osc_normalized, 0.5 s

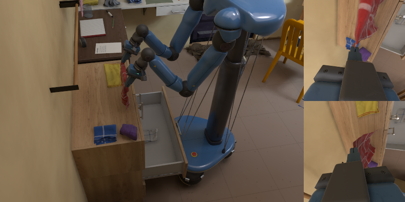R 563 -79 1077, 54 4 -84, -84 1 -54, 1. L 564 132 1064, 52 -2 -85, -85 -1 -52, 2. Base. Camera 643 1333 2124, -13 -70 -71, -98 17 1

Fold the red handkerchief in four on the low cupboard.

[-0.278, -0.004, -0.108, -0.013, 0.001, -0.013, 0.98, -0.287, 0.009, -0.101, 0.006, 0.021, 0.000, 0.99, 0.000, 0.000, 0.000]
